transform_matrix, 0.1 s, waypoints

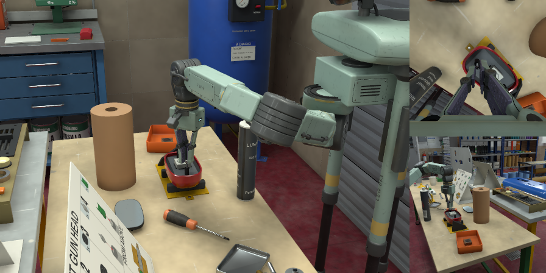R 591 -98 115, 0 0 -100, 73 -69 0, 7. Base. Camera 805 1086 690, -20 -90 -39, -98 21 1
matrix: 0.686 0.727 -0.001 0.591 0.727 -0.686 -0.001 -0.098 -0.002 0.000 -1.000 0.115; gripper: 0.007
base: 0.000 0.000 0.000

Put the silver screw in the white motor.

matrix: 0.698 0.716 -0.004 0.591 0.716 -0.698 0.001 -0.098 -0.002 -0.003 -1.000 0.125; gripper: 0.006
base: 0.000 0.001 0.000
